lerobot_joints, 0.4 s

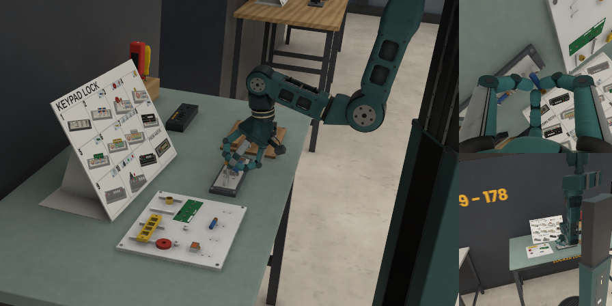R joints 28 1 103 -4 -112 -32, 405 -133 64, 51 5 -86, 86 3 51, 11, tips 0 -13 135, 14 8 137, -11 6 134. Torso joints 817. Base. Camera 741 1282 744, -21 -89 -40, -98 19 9
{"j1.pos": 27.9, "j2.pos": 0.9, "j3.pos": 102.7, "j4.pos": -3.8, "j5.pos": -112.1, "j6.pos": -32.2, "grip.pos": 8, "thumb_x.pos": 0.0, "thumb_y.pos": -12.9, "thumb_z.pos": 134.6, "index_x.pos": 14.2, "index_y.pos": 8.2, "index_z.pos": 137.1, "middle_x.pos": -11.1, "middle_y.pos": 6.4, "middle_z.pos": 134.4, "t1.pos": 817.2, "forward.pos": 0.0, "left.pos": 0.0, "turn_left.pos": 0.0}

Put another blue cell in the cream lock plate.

{"j1.pos": 32.8, "j2.pos": 6.5, "j3.pos": 98.0, "j4.pos": -18.6, "j5.pos": -104.4, "j6.pos": -76.6, "grip.pos": 0, "thumb_x.pos": 0.0, "thumb_y.pos": -11.3, "thumb_z.pos": 133.7, "index_x.pos": 5.7, "index_y.pos": 2.9, "index_z.pos": 131.6, "middle_x.pos": -7.3, "middle_y.pos": 4.7, "middle_z.pos": 131.9, "t1.pos": 817.2, "forward.pos": 0.0, "left.pos": 0.0, "turn_left.pos": 0.0}
